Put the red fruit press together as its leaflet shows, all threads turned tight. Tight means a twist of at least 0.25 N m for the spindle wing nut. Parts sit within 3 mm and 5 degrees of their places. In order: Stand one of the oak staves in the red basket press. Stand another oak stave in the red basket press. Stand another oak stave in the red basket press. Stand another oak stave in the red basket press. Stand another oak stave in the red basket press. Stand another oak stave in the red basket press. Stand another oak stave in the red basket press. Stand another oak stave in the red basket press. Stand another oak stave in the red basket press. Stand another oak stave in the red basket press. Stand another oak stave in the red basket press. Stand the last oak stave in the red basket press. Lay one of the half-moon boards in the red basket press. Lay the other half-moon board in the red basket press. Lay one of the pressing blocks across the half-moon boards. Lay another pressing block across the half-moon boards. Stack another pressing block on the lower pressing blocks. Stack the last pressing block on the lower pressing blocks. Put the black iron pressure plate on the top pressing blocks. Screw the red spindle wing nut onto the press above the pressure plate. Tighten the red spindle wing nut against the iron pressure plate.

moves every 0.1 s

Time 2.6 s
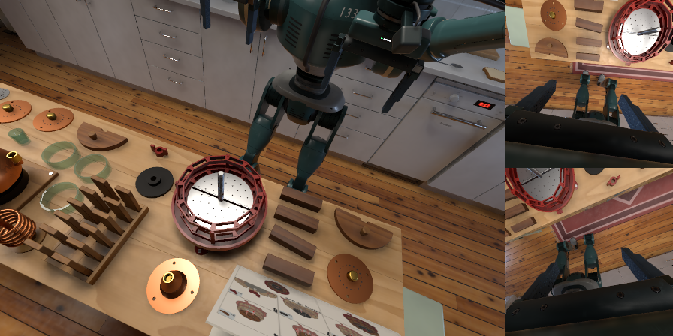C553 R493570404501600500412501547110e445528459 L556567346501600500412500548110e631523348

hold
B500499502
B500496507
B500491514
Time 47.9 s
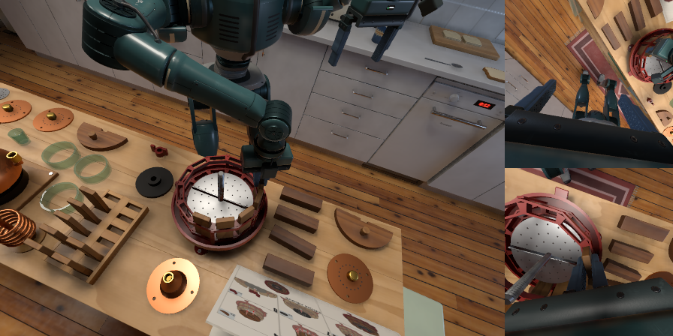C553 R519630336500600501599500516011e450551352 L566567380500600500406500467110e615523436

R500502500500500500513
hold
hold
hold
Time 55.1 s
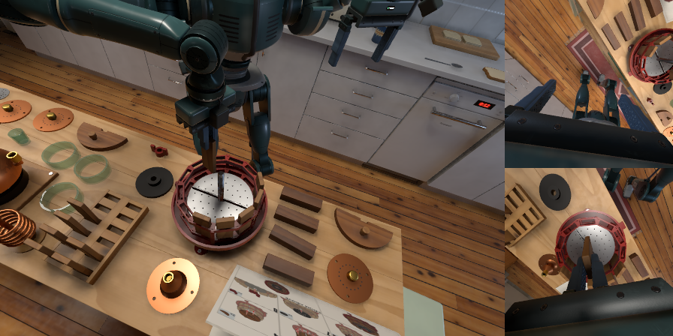C553 R489602343499600500569500572011e417542361 L566567380500600501406501467110e615523436

R552503512500507499500e547491487
R549507511500506499500e546494490
R543510510500505499500e541498493
R528512507500504499500
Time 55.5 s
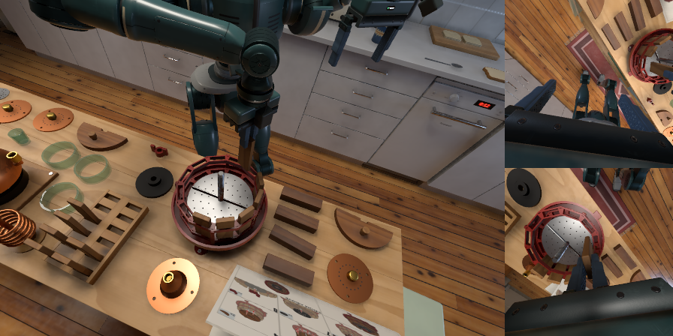C553 R510605348499600501576500565011e437539356 L566567380500600500406501467110e615523436

R513511503
R504507501
R500502501500500500500
R499500500
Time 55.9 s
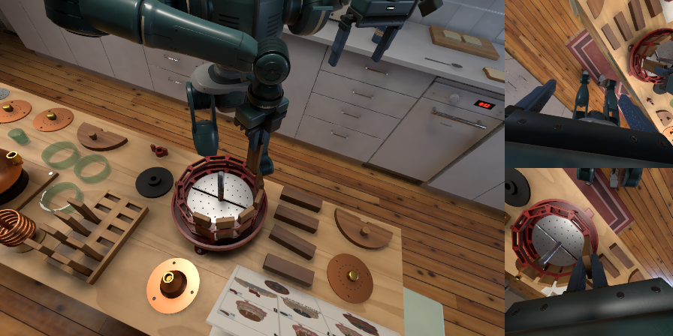C553 R513608349500600501577500564011e441541355 L566567380500600501406500467110e615523436

hold
hold
R500500500
R500502500
R500507500500501500500
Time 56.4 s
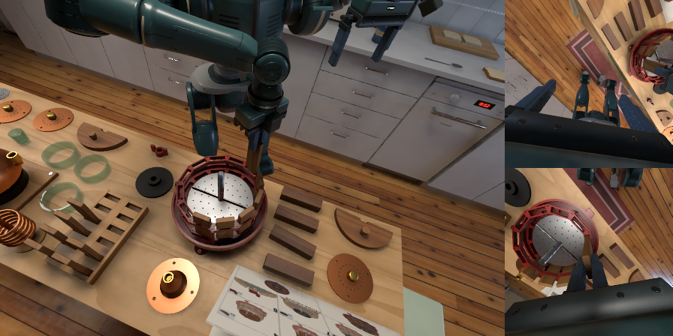C553 R513608348500600501577500564011e441541355 L566567380500600500406500467110e615523436

R500513500
R500518500
R500524500
R500531500
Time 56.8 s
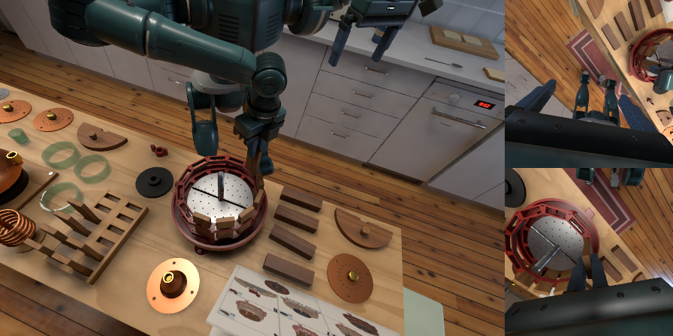C553 R513616348500600501578500563011e441544353 L566567380500600500406500467110e615523436

R500531500
R500527500
R500521500500500500500
R500517500
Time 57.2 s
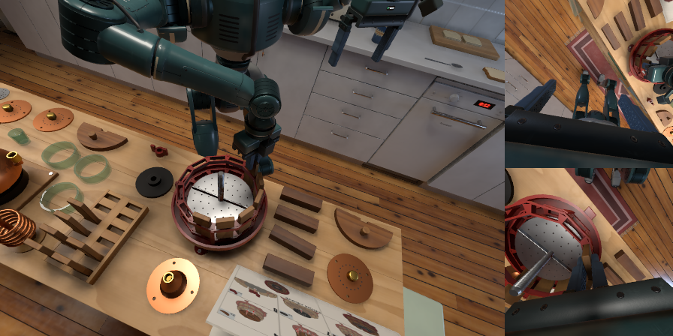C553 R513628348500600501578500563011e443550352 L566567380500600500406500467110e615523436

R500511500
hold
R500502500
hold
hold
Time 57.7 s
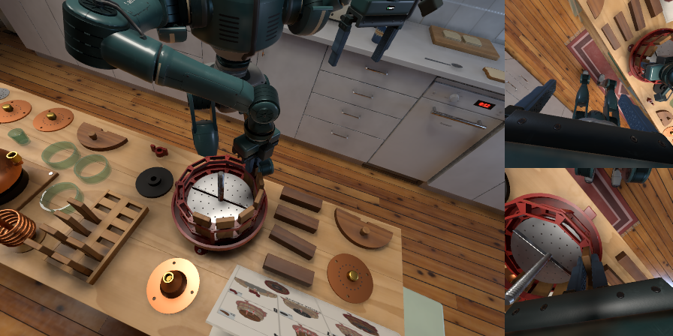C553 R513631348499600501578500563011e443552352 L566567380500600500406500467110e615523436

R500502500500500500513
hold
hold
hold
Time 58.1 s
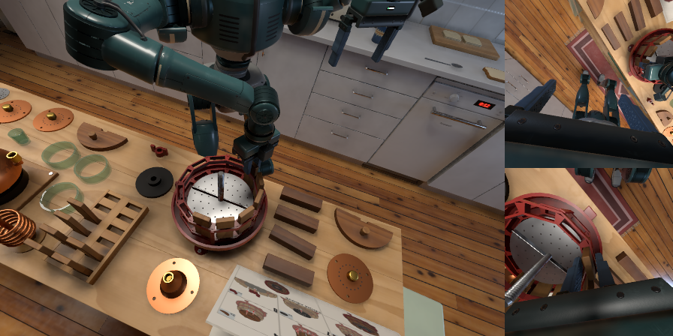C553 R513631348499600501578500563024e444552352 L566567380500600501406500467110e615523436

R500496500
R500489500
R498478499500499500500
R496465498500497500503
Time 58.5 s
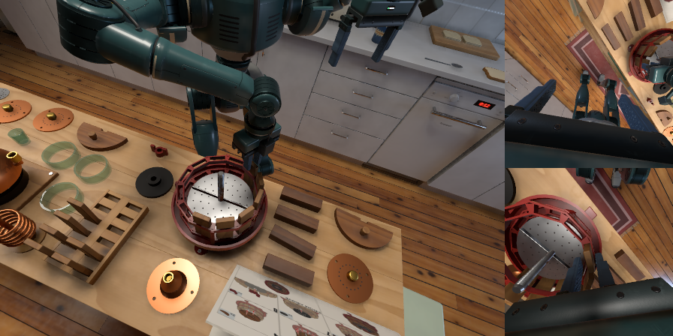C553 R513626348499600501577500564024e442550352 L566567380500600501406500467110e615523436

R487461492500496500500e483481506
R474465484500495500500e472483508
R463475477500494500500
R456485474500493501500
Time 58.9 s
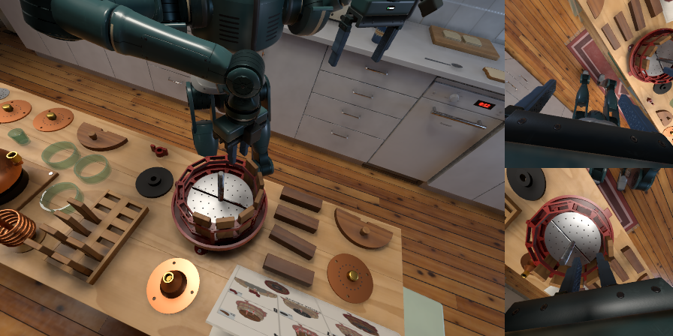C553 R500611341500600500571500570027e431543355 L566567380500600500406500467110e615523436

R453494472500493501500
R453500472500493501500
R452504472500493501500
R452507472500494500500
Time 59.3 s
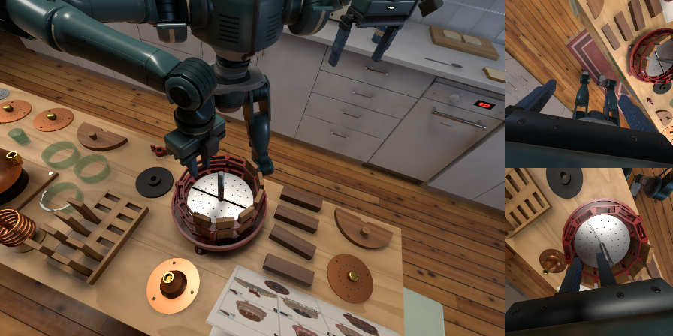C553 R479611329500600500563500578027e415547360 L566567380500600500406500467110e615523436

R453509472500494500500e473508512
R454510472500493501500
R454510472500493501500
R454512473500493500500
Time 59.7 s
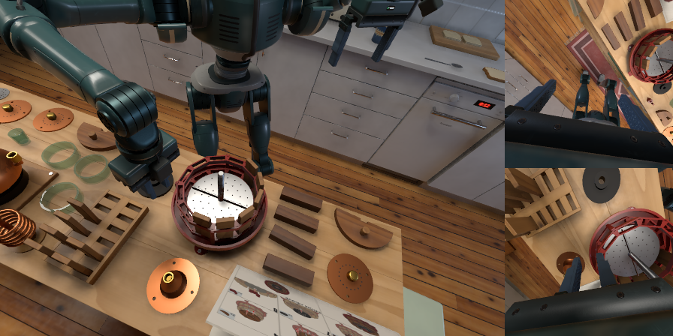C553 R459616317500600501555500584027e405551365 L566567380500600500406500467110e615523436

R454514473500493500500
R454515473499493500500
R455515474499493500500
R455516474500493501500e498506500
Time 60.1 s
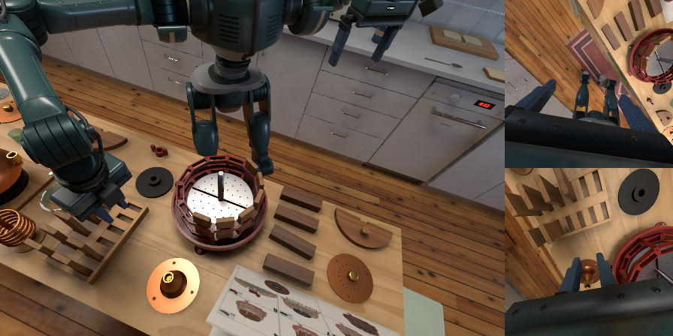C553 R438622306500600500546500589027e399556368 L566567380500600500406500467110e615523436

R457516474500494501500e501505499
R461515476500494500500e503508497
R468513481500495500500e503508498
R478509487499497500500e503504497
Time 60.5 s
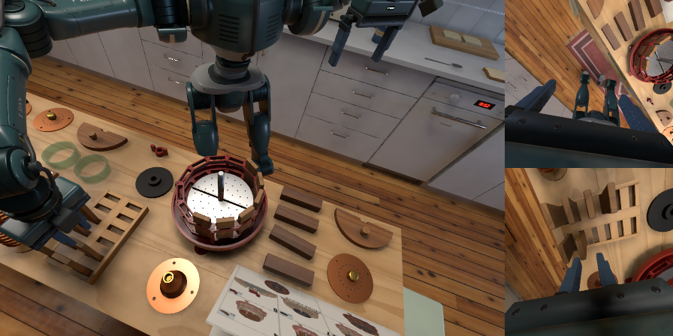C553 R422628297500600500539499592027e400559367 L566567380500600500406500467110e615523436

R489505493499498500500
R496502497
hold
hold
hold
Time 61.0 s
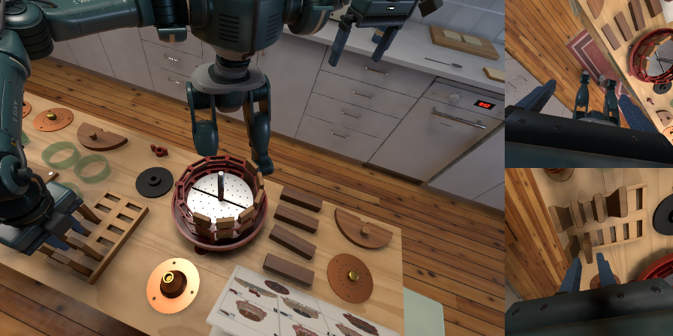C553 R421629296500600500538500593027e401560366 L566567380500600500406500467110e615523436

R500504500
R499510499
R499518499
R499522500
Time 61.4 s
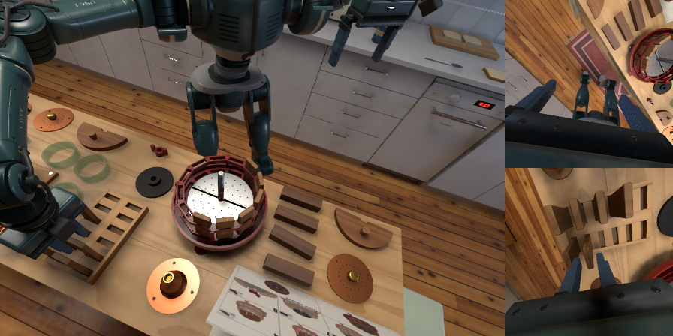C553 R420635296500600500538500593027e402561366 L566567380500600500406500467110e615523436

R500519500
R500513500500500500473
R500506500
R500502500
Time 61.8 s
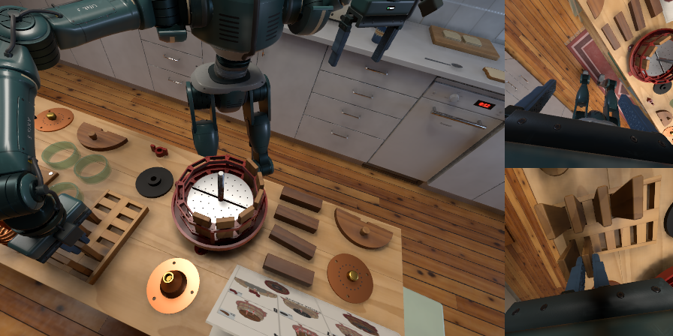C553 R420640296500600500538500593012e402564365 L566567380500600500406500467110e615523436

hold
hold
R500494500
R500485500
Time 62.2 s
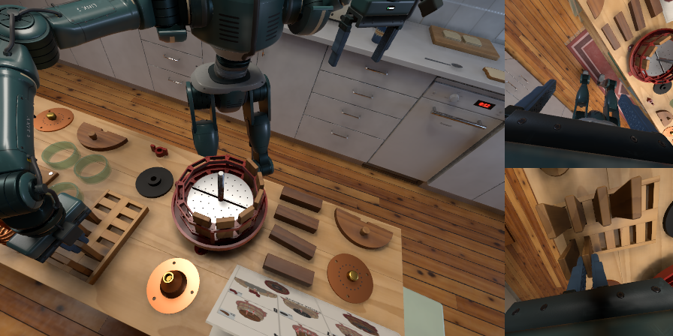C553 R420638295500600500538500593011e402564365 L566567380500600501406500467110e615523436

R502470502
R507460505
R516456511
R524459519
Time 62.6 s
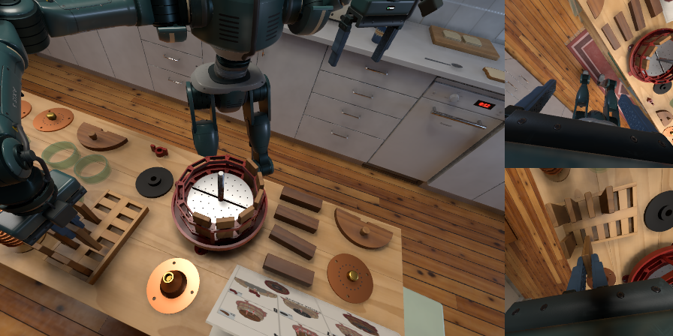C553 R425621299500600499538500593011e399558368 L566567380500600501406500467110e615523436

R531465525
R536471528e497485505
R540477529e500487503
R542481531501499500500
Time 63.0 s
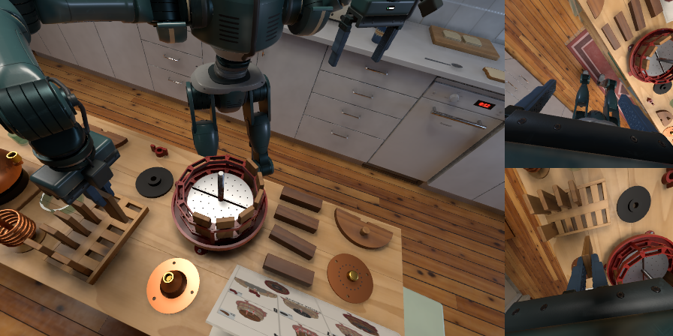C553 R439610310500600500537500593011e397552371 L566567380500600501406500467110e615523436

R542485532
R542488532
R543490532
R544491533
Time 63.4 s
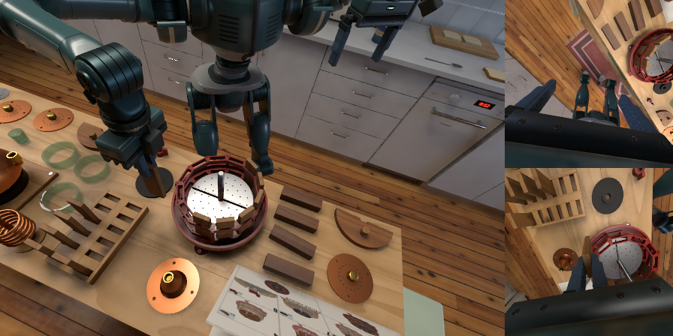C553 R460604325499600500537500593011e400549369 L566567380500600501406500467110e615523436

R543493533e517487491
R543495533
R544497533500499499500
R544499533
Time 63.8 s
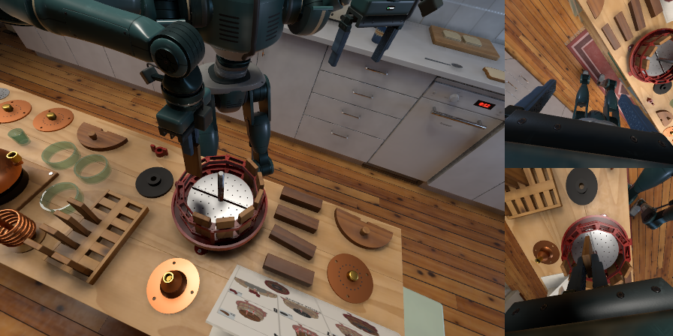C553 R477602337499600500536500593011e408544365 L566567380500600501406500467110e615523436

R544501533e531489488
R543503533e533488489
R540506531
R535510527
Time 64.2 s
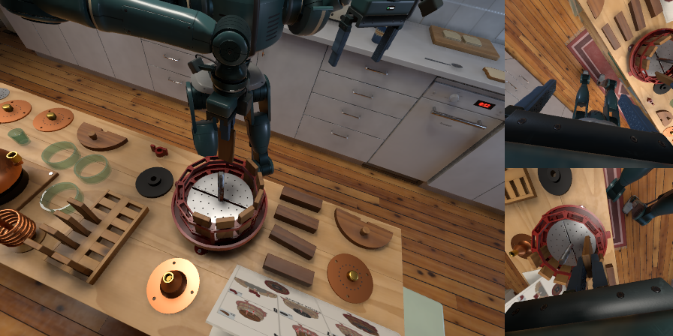C553 R498604353499600500536500593011e423540359 L566567380500600501406500467110e615523436

R524512518501499499500
R512512509
R503507503
R500502500
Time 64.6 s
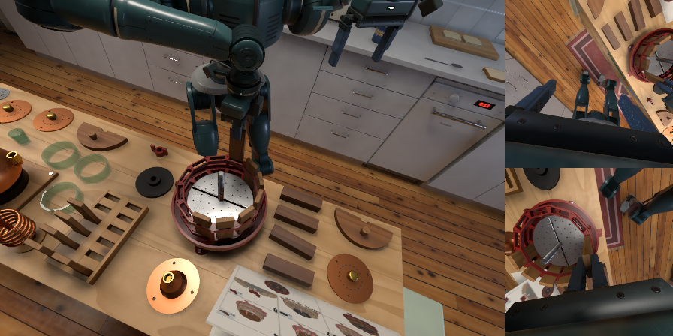C553 R502608356500600501535499594011e429541357 L566567380500600500406500467110e615523436

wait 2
R500500500
hold
R500503500
R501507501499500501500
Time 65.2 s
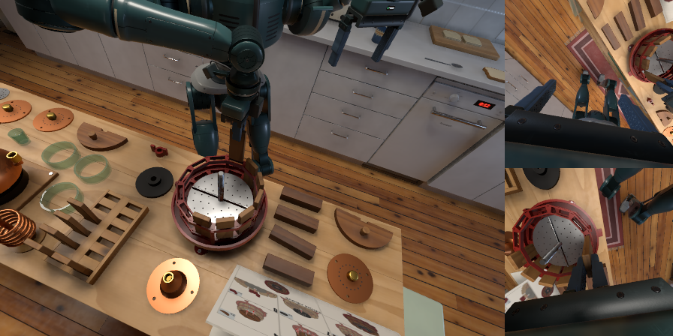C553 R503609356500600501535499594011e429541357 L566567380500600500406500467110e615523436

R501512501
R500517500
R500524500
R500532500e504513495
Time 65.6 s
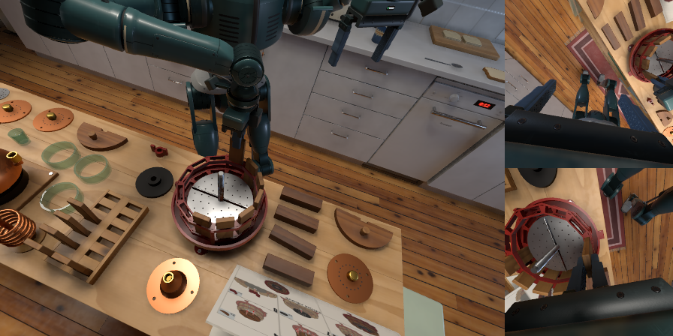C553 R503617356499600500535500594011e431544355 L566567380500600500406500467110e615523436

R500532500e505511496
R500527500
R500521500
R500517500
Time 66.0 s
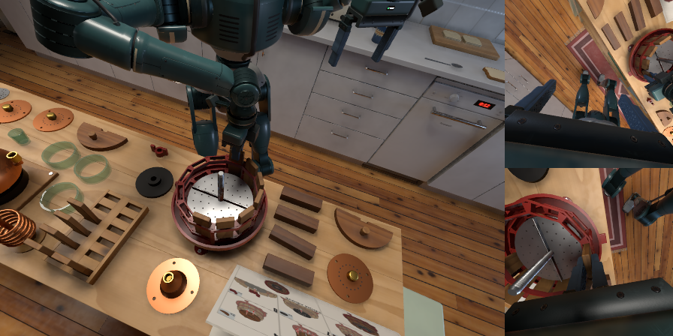C553 R503629356499600500536500593011e433549353 L566567380500600500406500467110e615523436

R500512500
hold
R500502500
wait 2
R500502500500500500513
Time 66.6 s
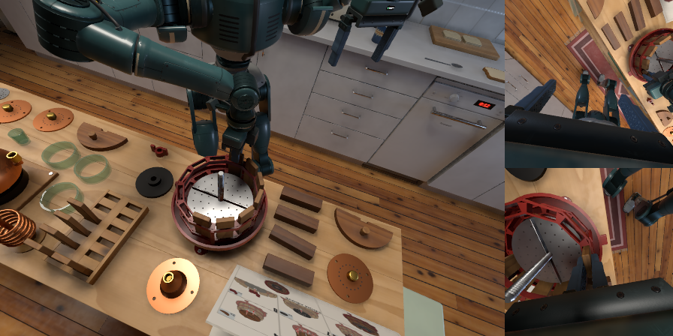C553 R503630356499600500536500593011e434550353 L566567380500600500406500467110e615523436

hold
hold
hold
R500496500
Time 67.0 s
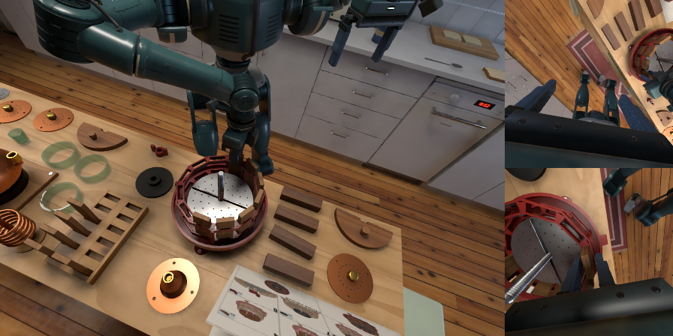C553 R503631356499600500536500593024e434551353 L566567380500600501406500467110e615523436

R500491500
R499483499
R497475499
R488474495500500500503
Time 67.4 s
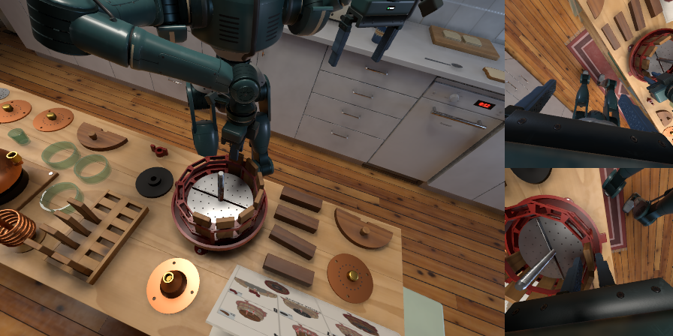C553 R502624356499600500535500594024e432548354 L566567380500600500406500467110e615523436

R474479489
R462487483
R456493481e457500516
R453498480
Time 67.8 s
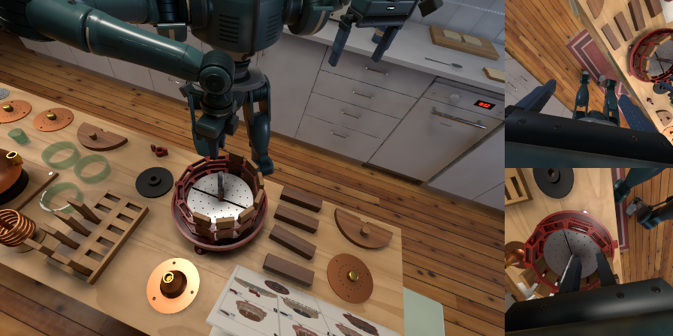C553 R490618351500600500535500594027e416546360 L566567380500600500406500467110e615523436

R453501480500501501500
R452504479
R452504479
R452505480
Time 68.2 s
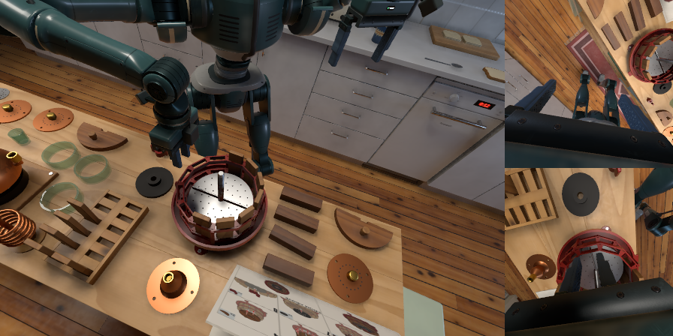C553 R467619342500600500536500593027e399551369 L566567380500600500406500467110e615523436

R452506480
R452507480e477509521
R453508480500501501500
R454508480
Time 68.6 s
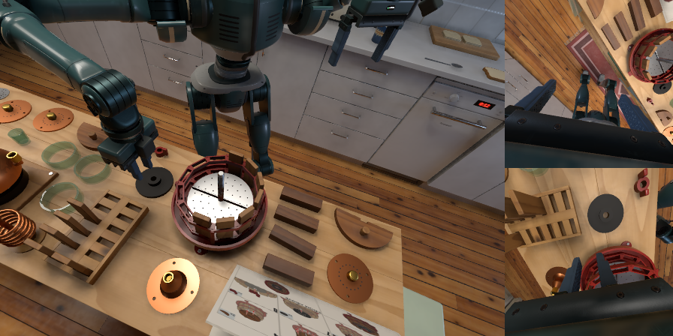C553 R446621333500600500536500593027e388556379 L566567380500600500406500467110e615523436

R453509481
R453509481
R453509480
R456509481500501500500
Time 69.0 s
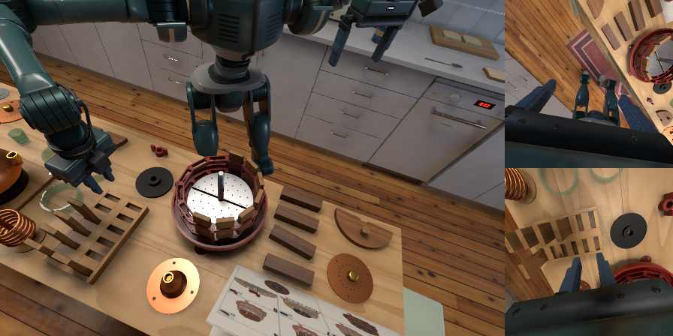C553 R425626325500600500537500593027e383560385 L566567380500600500406500467110e615523436

R460509483
R468507486
R479504491
R488502495
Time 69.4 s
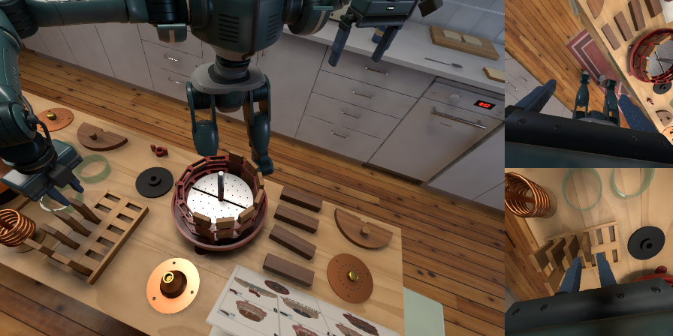C553 R411629319500600500537500593027e382562387 L566567380500600500406500467110e615523436

hold
hold
hold
R501505501
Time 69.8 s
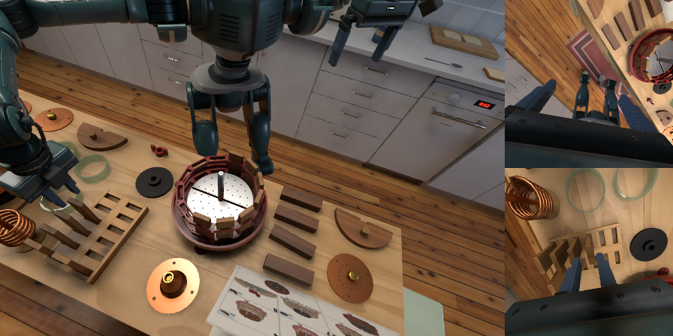C553 R410629319500600500538500593027e382562387 L566567380500600500406500467110e615523436

R502512501
R502519501
R502523500
R501520500e503499497
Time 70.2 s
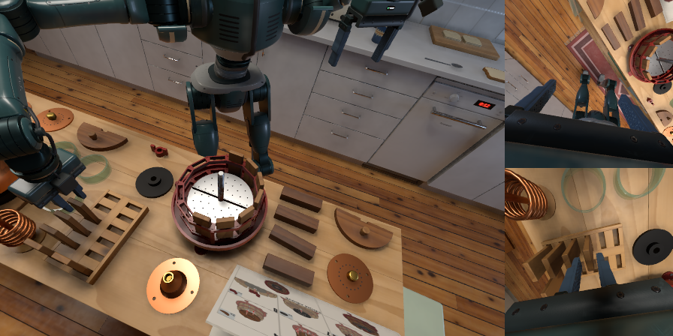C553 R410635319500600500538500593027e383563386 L566567380500600500406500467110e615523436

R501513500499500499473
R501506500
R500503500500500500500
hold
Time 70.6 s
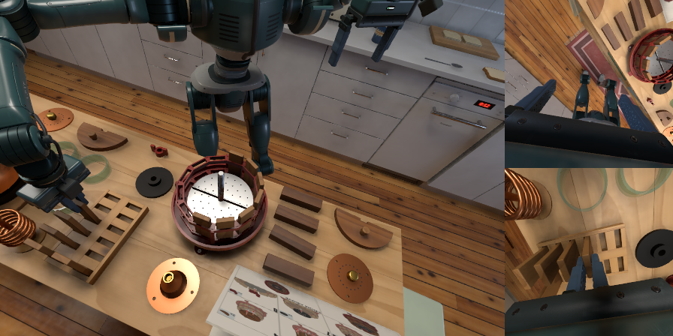C553 R411640319500600499538500593012e383563385 L566567380500600500406500467110e615523436

hold
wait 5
R499501500
hold
hold
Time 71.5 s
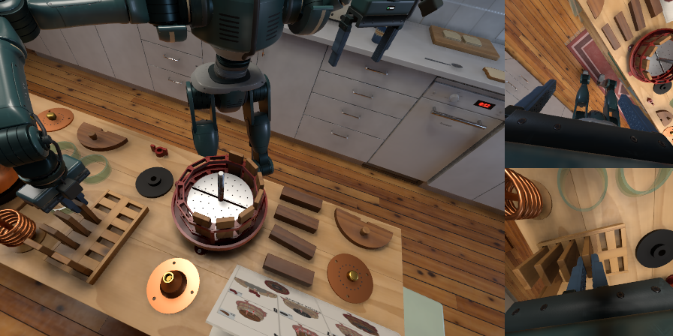C553 R411640319500600500538500593011e383563385 L566567380500600500406500467110e615523436

R499495500
R500486500
R504473501500498500500
R509463504500496500500
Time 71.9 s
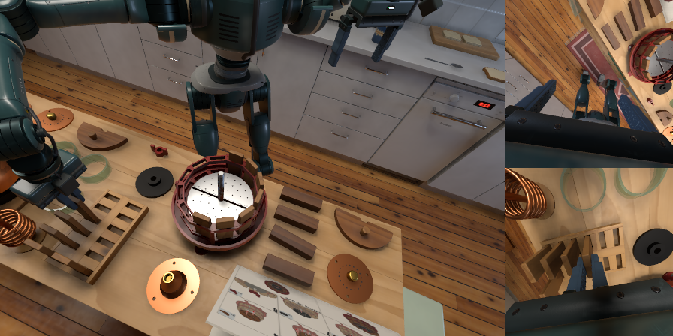C553 R411634319500600499537500593011e382562386 L566567380500600501406500467110e615523436

R519461510500494500500
R530464516501492500500
R537469519501491500500
R542474520500492500500
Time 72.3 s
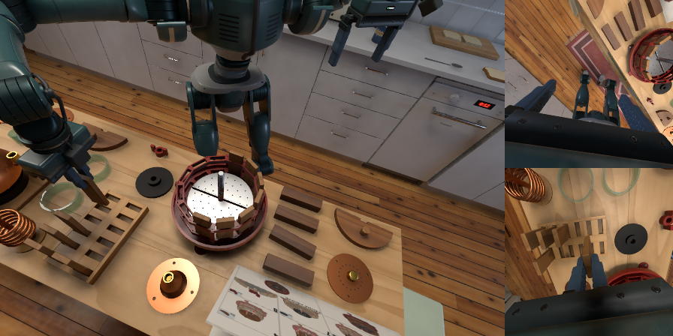C553 R423618325500600499526501597011e382560388 L566567380500600501406500467110e615523436

R544479521500492500500e507488492
R544482522501492500500
R545484523501492499500
R546487523501491499500
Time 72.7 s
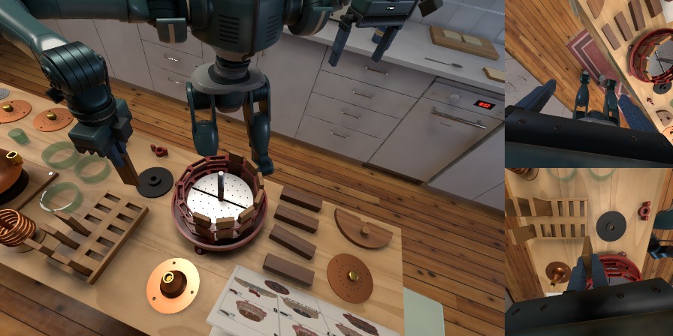C553 R442610335500600500514500599011e385555383 L566567380500600501406500467110e615524436

R547489523500491500500
R547490523500492500500
R547491524500492499500e524483480
R547493524501492499500e529481479
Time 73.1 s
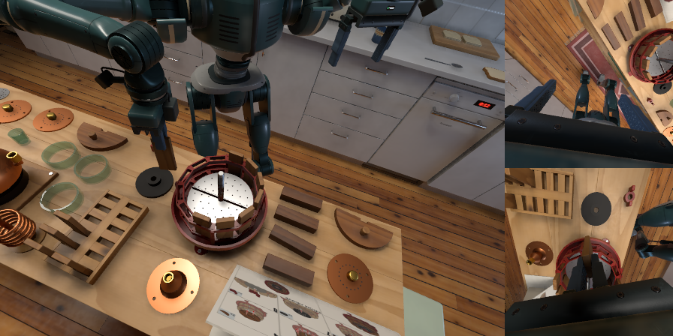C553 R460606343499600499503501600011e395549374 L566567380500600500406501467110e615523436

R547496524501492499500e532483479
R547499524500491499500e536486479
R544502522500492499500e536488481
R538506520500493499500
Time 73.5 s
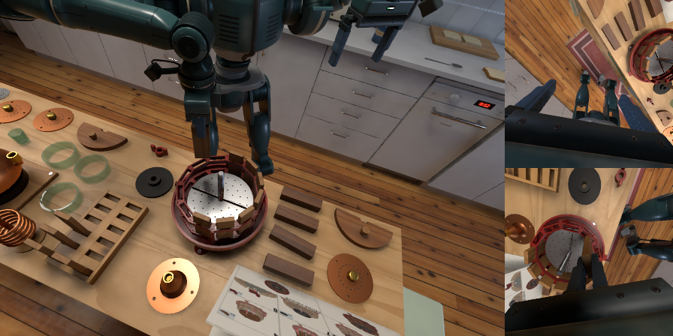C553 R483605354500600500489500599011e410542365 L566567380500600501406501467110e615523436

R524509513500495499500
R511510506
R504507501
R501502500500500500500
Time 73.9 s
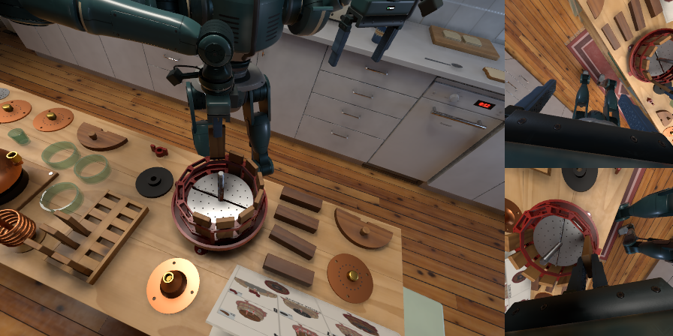C553 R490608358500600500484500599011e416542361 L566567380500600500406501467110e615523436

R500500500
hold
hold
R500504500501499500500
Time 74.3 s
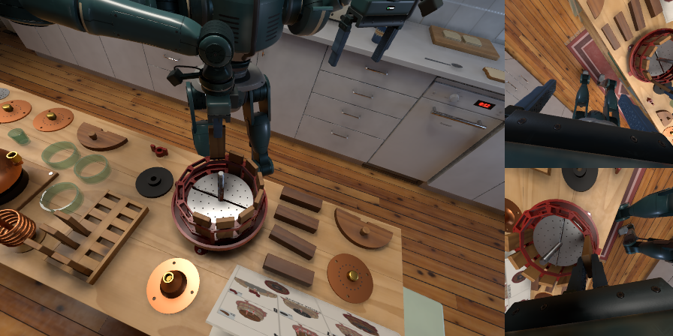C553 R490608358500600500484500599011e416542361 L566567380500600500406500467110e615523436

R500510500
R500516500
R500521500
R500528500
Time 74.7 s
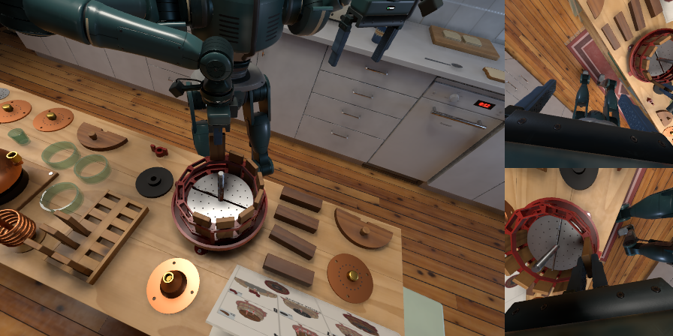C553 R490616358500600501483499599011e417545360 L566567380500600500406500467110e615523436

R500532500e506510495
R500529500e507510495
R500523500e504510496
R500518500
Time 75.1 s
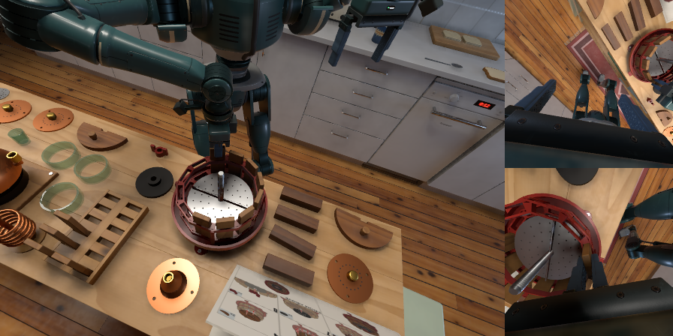C553 R490628358500600501483499599011e419550358 L566567380500600500406500467110e615523436

R500514500
R500508500
hold
hold
hold
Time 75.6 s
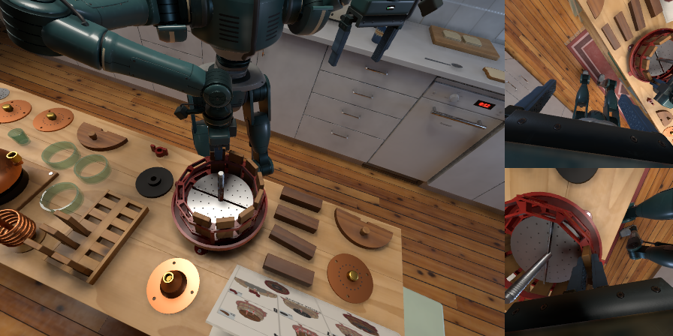C553 R490631358500600500483500599011e419551357 L566567380500600500406500467110e615523436

R500502500500500500513
hold
R500502500
hold
